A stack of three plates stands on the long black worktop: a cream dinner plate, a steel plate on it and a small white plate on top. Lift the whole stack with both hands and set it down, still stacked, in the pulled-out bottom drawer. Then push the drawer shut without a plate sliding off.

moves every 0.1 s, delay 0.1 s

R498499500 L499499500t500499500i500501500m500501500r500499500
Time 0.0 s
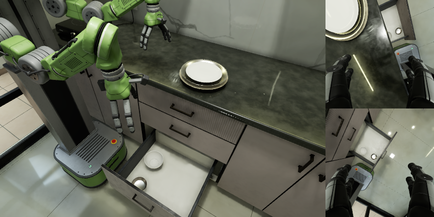C545 R476609357511599503503502400126t518426647i518574647m482574647r482426647e405581383 L496609479505600494418501443126t518574647i518426647m482426647r482574647e423578490

R499498501500498500500t500506500i500494500m500494500r500506500 L503499500501502499500t500494500i500506500m500506500r500494500
R499497503500494499500t500512500i500489500m500489500r500511500 L510498500502504497500t500488500i500512500m500512500r500488500
R500494507500489498500t500511500i500489500m500489500r500511500 L521496499504508495500t500488500i500512500m500512500r500488500
R501493510499485498500t500509499i500490499m500490499r500510499 L531493499505512494500t500491500i500511500m500511500r500489500
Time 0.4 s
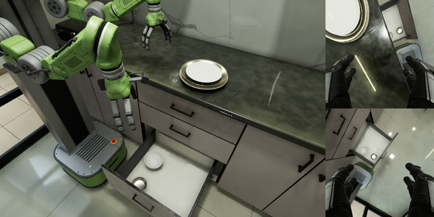C545 R476608358512599503509502400115t518435647i518565647m482565647r482435647e406581383 L499608479507600496416504447114t518565647i518435647m482435647r482565647e424578490

R503491515499481498500t500505500i500496500m500496500r500504500 L541488498507516492500t500494500i500511500m500511500r500489500
R506490521499477498500t500501500i500501500m500501500r500499500 L548483499510519491500t500495500i500511500m500511500r500489500
R508489526499475497500t500505502i500485501m500485501r500515501 L552477499512521491500t500495500i500511500m500511500r500489500
R509489530499475497500t500498500i500498500m500498500r500502500 L553473499512522492500t500494500i500504500m500504500r500496500
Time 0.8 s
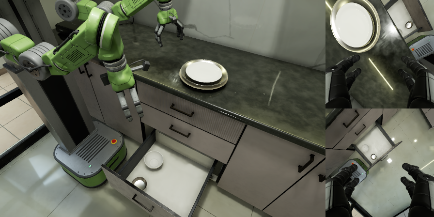C545 R479605365514599505537500407104t518441647i518561647m482561647r482439647e406579386 L517604479517598505407517469093t518556647i518448647m482448647r482552647e436577487

R509488533500476497500t500502500i500496500m500496500r500504500 L552469500513523493500t500492500i500504500m500504500r500496500
R509487534500477497500t500499499i500506499m500506499r500494499 L550466501513523495500t500492500i500503500m500503500r500497500
R509486535500479497500e505496506 L548463502513522496500t500499500i500509500m500509500r500491500e536466491
R508485537500480497500 L548462503513521497500t500487499i500527496m500527496r500473496
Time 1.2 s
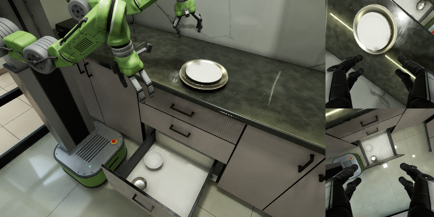C545 R483601376515598509563497422097t518442647i518555647m482555647r482445647e408576391 L536593479525596514403526499080t518549647i518452647m482452647r482548647e452568483

R506483537500482497500 L547462504513521499500t500499500i500500499m500500499r500500499
R503483537500483497500 L546463505513520500500t500499500i500494500m500494500r500506500
R501482533500486497500 L542465506512518501500t500504500
R499483528500489498500 L535470505510515501500
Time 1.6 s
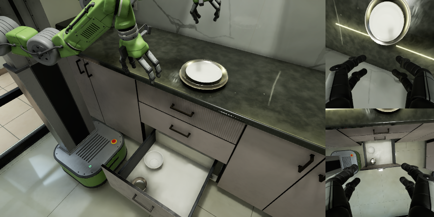C545 R486594394517598513582493444100t518442647i518558647m482558647r482442647e409572397 L559577481531592524409522534070t518545647i518458646m482458646r482542646e467551480

R498487520501492499500 L526477505508512501500
R497490514501494499500 L517484503505509500500i500499500m500499500
R497494507 L509490502503505500500r500501500
R497496503
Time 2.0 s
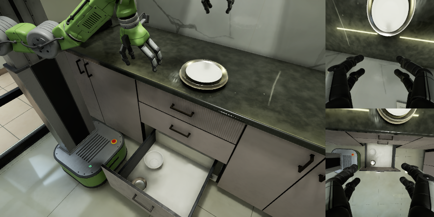C545 R486589402517597515588492453100t518442647i518558647m482558647r482442647e409568401 L570569483533590528415516550074t518545647i518455647m482455647r482545647e476537479

hold
hold
hold
hold
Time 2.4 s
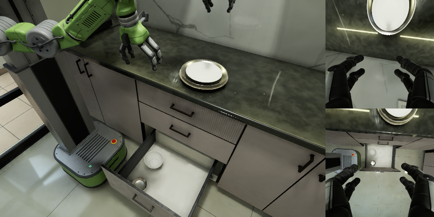C545 R486589402517597515588492453100t518442647i518558647m482558647r482442647e409567401 L570568483533590528415516550074t518545647i518455647m482455647r482545647e477536479

hold
R496498499 L496498499
hold
hold
L497498500
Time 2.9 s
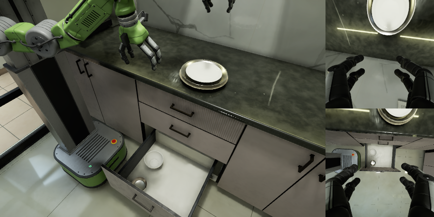C545 R486588402517597515588492453100t518442647i518558647m482558647r482442647e409567401 L570568483533590528415516550074t518545647i518455647m482455647r482545647e476536479

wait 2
R498501500 L498501500
R498506500e501506499 L498505500e502505499
R498511500e501511499 L497510500e502511499
R498516499e501516499 L497515500e501515499
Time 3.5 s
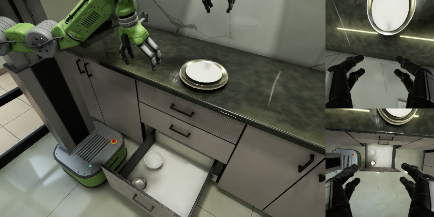C545 R486589402517597515588492453100t518442647i518558647m482558647r482442647e409568401 L570569483533590528415516550074t518545647i518455647m482455647r482545647e476537479

R498519499e502520499 L498519499e501518499
R498524499e501524499 L498524499e501523499
R498525500e502526499 L498526499e501525499
R498523500e502525499 L498523500e501524499
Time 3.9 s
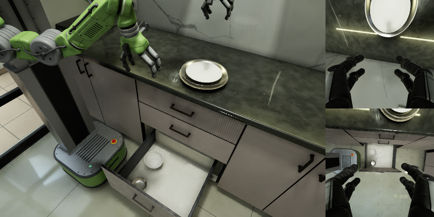C545 R486597402517597515588492453100t518442647i518558647m482558647r482442647e408576401 L570576483533590528415516550074t518545647i518455647m482455647r482545647e476545479

R498522500e502524499 L497522500e501523499
R498522500e502523499 L497522500e501522499
R498521500e502522499 L497522500e502521499
R498520500e502521499 L498520500e502520499
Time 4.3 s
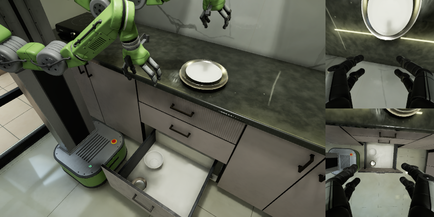C545 R486608402517597515588492453100t518442647i518558647m482558647r482442647e408586401 L570588483533590528415516550074t518545647i518455647m482455647r482545647e476556479

R498519499e502520499 L498519500e502520499
R498519499e502520499 L498517500e502519499
R498520500e502521499 L497520500e501520499
R498520500e502521499 L498520500e501520499
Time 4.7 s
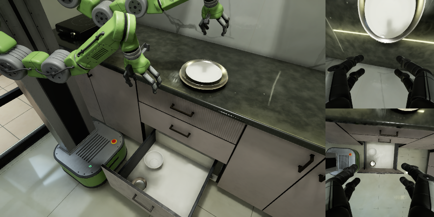C545 R486617402517597515588492453100t518442647i518558647m482558647r482442647e408594401 L570596483533590528415516550074t518545647i518455647m482455647r482545647e476564479

R498520500e502520499 L498520500e502520499
R498519500e502520499 L498518499e502519499
R498520500e502521499 L498519499e501520499
R498521500e502522499 L498521499e501521499
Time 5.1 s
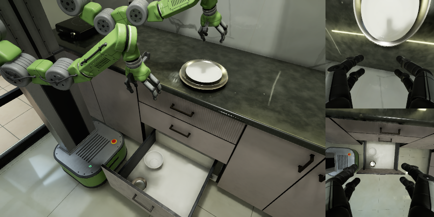C545 R486625402517597515588492453100t518442647i518558647m482558647r482442647e408603401 L570605483533590528415516550074t518545647i518455647m482455647r482545647e476573479

R498520499e502520499 L498519500e501520499
R499517499e502518499 L497517500e501518500
R498517500e502519499 L497517500e501518500
R498518500e502520499 L498518500e501518499
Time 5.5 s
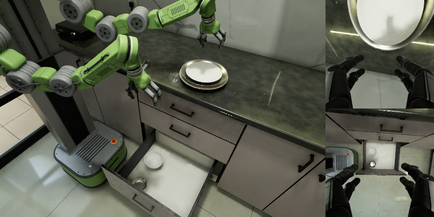C545 R486633402517597515588492453100t518442647i518558647m482558647r482442647e408611401 L570612483533590528415516550074t518545647i518455647m482455647r482545647e476581479

R498520500e501520499 L498519500e502519499
R499518499e501518499 L498518500e502518499
R498517500e501518499 L498517500e501517499
R498516500e502518499 L498516500e501516499
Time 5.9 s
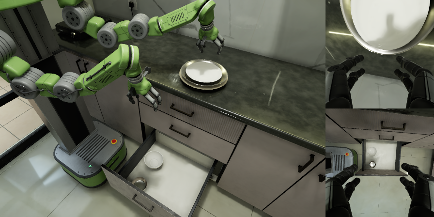C545 R486641402517597515588492453100t518442647i518558647m482558647r482442647e408619401 L570621483533590528415516550074t518545647i518455647m482455647r482545647e476589479

R498516500e502517499 L498515500e502516499
R498514500e502515499 L498513500e502515499
R498510499e502512499 L498509500e502512499
Re502507499 L498504499e502506499
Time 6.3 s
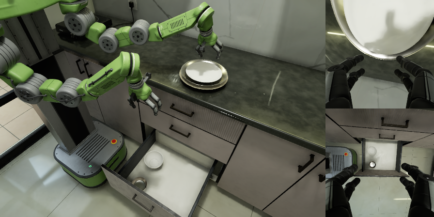C545 R486647402517597515588492453100t518442647i518558647m482558647r482442647e408626401 L570627483533590528415516550074t518545647i518455647m482455647r482545647e476596479

R499500499 Le501501499
hold
R498500500
hold
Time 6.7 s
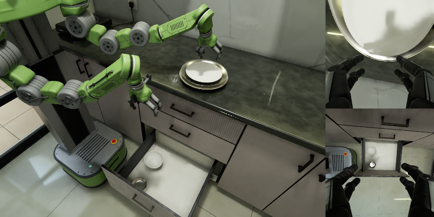C545 R486649402517597515588492453100t518442647i518558647m482558647r482442647e409628401 L570629483533590528415516550074t518545647i518455647m482455647r482545647e476597479

hold
L501499505
L504499511
L509500518
L513502524500501500500
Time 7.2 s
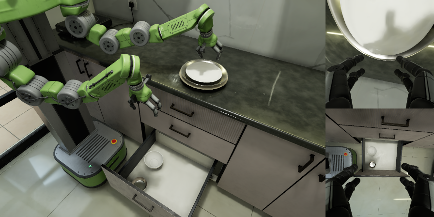C545 R486649402517597515588492453100t518442647i518558647m482558647r482442647e409628401 L571629484533590528415516550074t518545647i518455647m482455647r482545647e477597480

L517506530
L518514534
L516522530
L513527525
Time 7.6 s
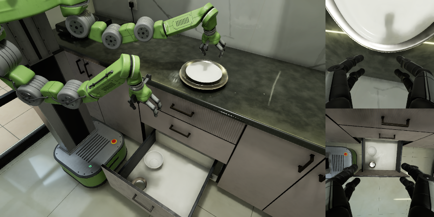C545 R486649402517597515588492453100t518442647i518558647m482558647r482442647e409628401 L578632496533590528415515551074t518545647i518455647m482455647r482545647e482593485

L507527515
L502525506
L498522499
L496518496
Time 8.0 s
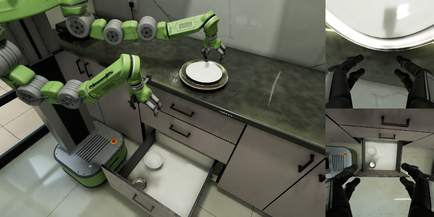C545 R486649402517597515588492453100t518442647i518558647m482558647r482442647e409628401 L582644504533590528415515551074t518545647i518455647m482455647r482545647e484595489

L495513491500502500500
L496506486500504500500
L497501483500506500500
L499499482499508500500
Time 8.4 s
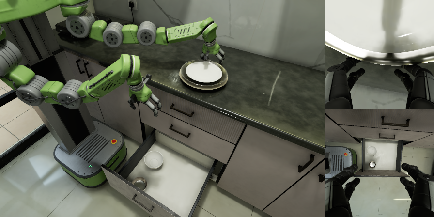C545 R486650402517597515588492453100t518442647i518558647m482558647r482442647e409628401 L582649501533590527416515552074t518545647i518455647m482455647r482545647e483601488

L501499479499510500500
L503499477500512500500
L503499475500513500500t500498500
R498499500 L503499474500514500500
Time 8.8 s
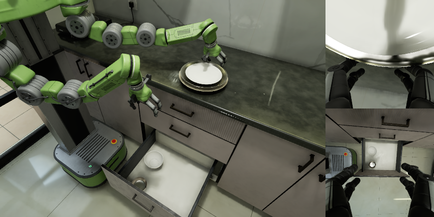C545 R486649402517597515588492453100t518442647i518558647m482558647r482442647e409628401 L583649493537590522425515564076t518547647i518455647m482455647r482545647e483601486

L502499473499515500500t501498500
L501499473499515500500t501498500
L499499474499515500500t501498500
L499499473500515500500
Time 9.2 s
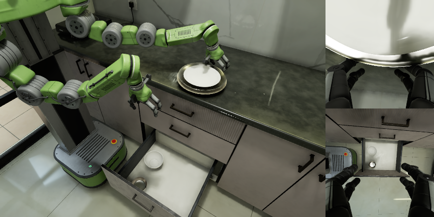C545 R486649402517597515588492453100t518442647i518558647m482558647r482442647e409628401 L586649483540591513439515578076t519546647i518455647m482455647r482545647e483600483

L497499472500515500500t500497500e501494493
L496499473500515501500
L495499474500515501500
L494499474501515501500
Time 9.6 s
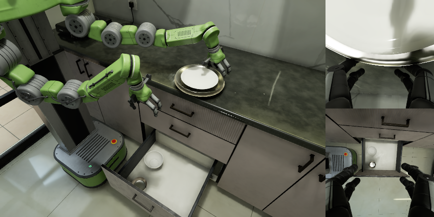C545 R486649402517597515588492453100t518442647i518558647m482558647r482442647e409627401 L586649472541591505457515589075t519545647i518454647m482455647r482545647e483599480

L492499473501516501500
R498499499 L490499473501516501500
L488500474502515501500t500499500
L487499475502515501500
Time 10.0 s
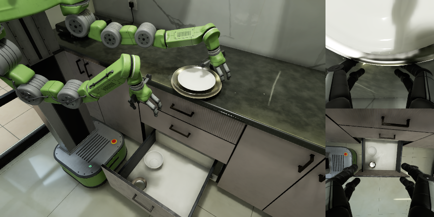C545 R486650402517597515588492453100t518442647i518558647m482558647r482442647e409628401 L584649462541591498476513596074t518544647i518454647m482455647r482545647e482598477

L485500476502515501500
L485499477502515501500
L482500477503515501500
L480499479503515500500
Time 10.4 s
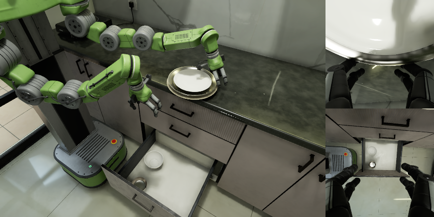C545 R486650402517597515588492453100t518442647i518558647m482558647r482442647e409628401 L580649452539592492497510599074t518545647i518454647m482455647r482545647e480601474

L478499481503515500500
L477499482503514500500t501500500
L475500484504514500500
L472499486504515500500
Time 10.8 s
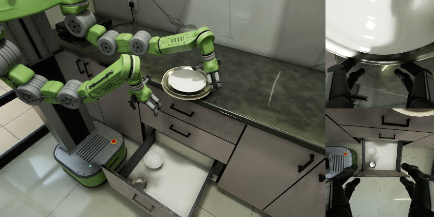C545 R486650402517597515588492453100t518442647i518558647m482558647r482442647e409628401 L572649444537592488517506598074t518545647i518454646m482455647r482545647e476606472

L469499489503515500500t499500500
L467499492503514499500t499500500
L468500495502513499500
L472500498502511500500
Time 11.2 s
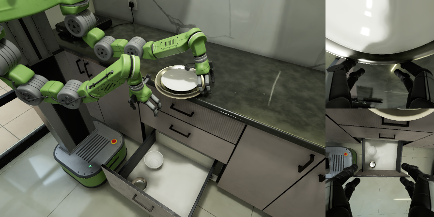C545 R486650402517597515588492453100t518442647i518558647m482558647r482442647e409628401 L563649439535593485535502594075t519545647i518454646m482455647r482545647e469614471

L478500501501508500500
L484500501501505500500i500501501
L490500502501504500500
L493500501
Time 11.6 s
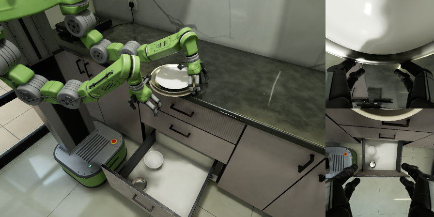C545 R486650402517597515588492453100t518442647i518558647m482558647r482442647e409628401 L553649438534592482547500588075t518545647i518454646m482455647r482545647e462619472

L497501501t501500500i500501500
L500500499500501500500
L502500499
Li500501500
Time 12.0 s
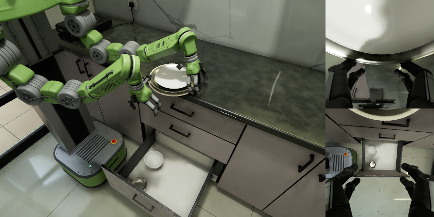C545 R486650402517597515588492453100t518442647i518558647m482558647r482442647e409628401 L551649438533593481550500587075t519546647i518454647m482455647r482545647e462619472

L500500500501500500500
hold
L499498500
hold
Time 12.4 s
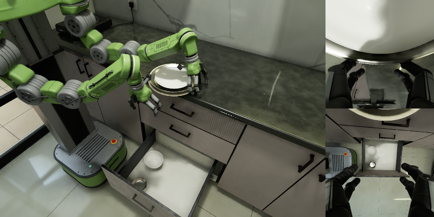C545 R486650402517597515588492453100t518442647i518558647m482558647r482442647e409628401 L552649438532593481550500586075t519546647i518455647m482455647r482545647e463618472

R498496500 L499496500
R498491500 L498490500i500500499e498483501
R498483500 L498482500
R498476500e501478499 L498475500i500499500e500474500
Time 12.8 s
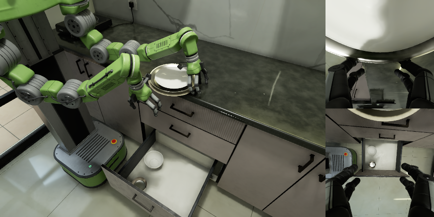C545 R486648402517597515588492453100t518442647i518558647m482558647r482442647e409626401 L552648438532593481550500586074t519546647i518455647m482455647r482545647e462616472

R498474500e502476499 L498475500e502476499
R499471500e502473499 L499471500e502472500
R498475500e501476499 L499474500e502475500
R498476499e501477499 L499476500e501476500
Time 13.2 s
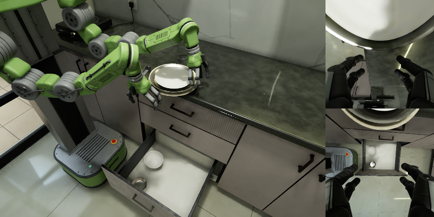C545 R486638402517597515588492453100t518442647i518558647m482558647r482442647e409616401 L552638438532593481550500586076t519546647i518454647m482455647r482545647e462606472

R498477499e501478499 L499476500e501476500
R498477500e501478499 L498477500e501477500
R498476500e501477499 L498475500e501477499
R498476500e502478499 L498477500e501477499
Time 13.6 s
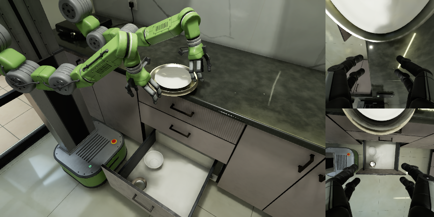C545 R486628402517597515588492453100t518442647i518558647m482558647r482442647e409607401 L552628438533593481550500587076t519546647i518454647m482455647r482545647e462596472

R498478500e502479499 L498478500e501477499
R499483500e501484499 L498483499e500480500
R499491499e501490500 L498490499e500488500
R498497499e500496499
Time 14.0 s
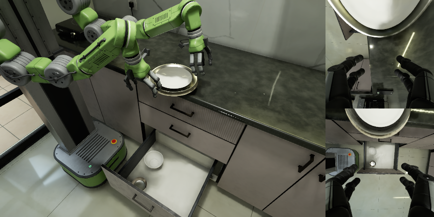C545 R486621402517597515588492453100t518442647i518558647m482558647r482442647e409598401 L552620438533593481550500587076t519546647i518454647m482455647r482545647e462587472

Re500500499
L499499500
hold
Lt499501500i500499500m500498500r500501500
